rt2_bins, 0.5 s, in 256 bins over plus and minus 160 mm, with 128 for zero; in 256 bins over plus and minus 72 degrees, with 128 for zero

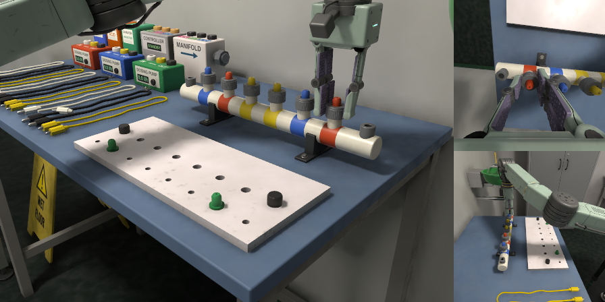R 783 -278 893, 0 0 -100, -12 99 0, 29. Base. Camera 252 -593 1099, 62 66 -43, 72 -69 -2

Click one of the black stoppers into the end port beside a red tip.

0 128 128 128 128 128 129 162 128 128 128
